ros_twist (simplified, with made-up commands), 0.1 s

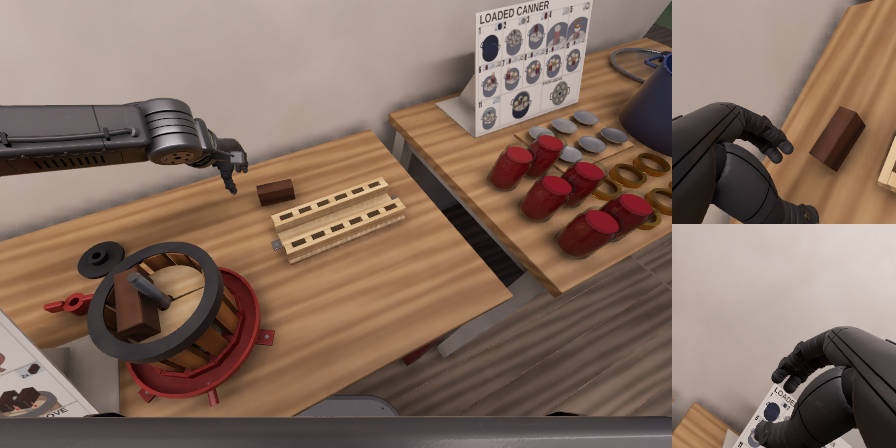R 444 -406 421, 56 26 -78, 71 33 62, 33, tips 12 16 104, 20 62 105, 5 62 105, -8 33 55, -18 33 50. L 541 198 160, -2 -1 -100, -100 7 2, 47, tips 13 -9 105, 20 -69 106, 5 -69 106, -9 -34 56, -18 -33 50. Base. Head 0 54. Camera 125 -1 584, 58 0 -81, 0 -100 0

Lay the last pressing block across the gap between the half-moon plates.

right_twist: {linear: {x: 0.000, y: 0.000, z: 0.000}, angular: {x: 0.00, y: 0.00, z: 0.00}}
right_gripper: {position: 0.034}
right_thumb: {thumb_x: 0.000, thumb_y: 0.000, thumb_z: 0.000}
right_index: {index_x: 0.000, index_y: 0.000, index_z: 0.000}
right_middle: {middle_x: 0.000, middle_y: 0.000, middle_z: 0.000}
right_ring: {ring_x: 0.000, ring_y: 0.000, ring_z: 0.000}
right_little: {little_x: 0.000, little_y: 0.000, little_z: 0.000}
left_twist: {linear: {x: 0.153, y: -0.057, z: -0.139}, angular: {x: 0.06, y: 0.02, z: 0.71}}
left_gripper: {position: 0.046}
left_thumb: {thumb_x: 0.000, thumb_y: 0.000, thumb_z: 0.000}
left_index: {index_x: 0.000, index_y: 0.000, index_z: 0.000}
left_middle: {middle_x: 0.000, middle_y: 0.000, middle_z: 0.000}
left_ring: {ring_x: 0.000, ring_y: 0.000, ring_z: 0.000}
left_little: {little_x: 0.000, little_y: 0.000, little_z: 0.000}
cmd_vel: {linear: {x: 0.000, y: 0.000}, angular: {z: 0.00}}
head: {pan: 0.00, tilt: 0.00}
